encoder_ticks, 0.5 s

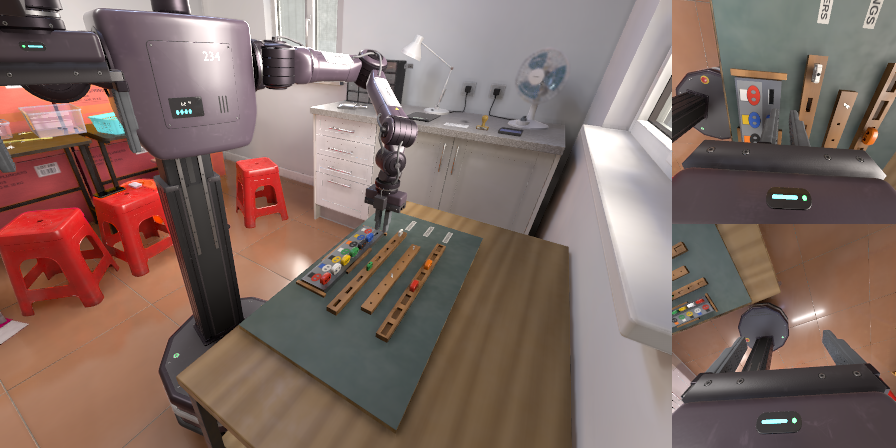R joints -10 138 37 123 -74 49 151, 373 -239 420, 0 0 -100, 0 -100 0, 110. L joints 87 83 -115 111 -64 -10 41, 350 394 70, 0 0 -100, 97 26 0, 15. Torso joints 731. Base. Camera 841 -242 536, -64 58 -50, 66 75 3
1938,3617,2467,3452,1210,2606,3770,110,3037,2991,743,3314,1321,1934,2516,15,731,0,0,2048

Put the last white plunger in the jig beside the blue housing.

1938,3617,2467,3452,1209,2606,3770,110,3021,2987,758,3170,1337,1996,2390,15,731,0,0,2048
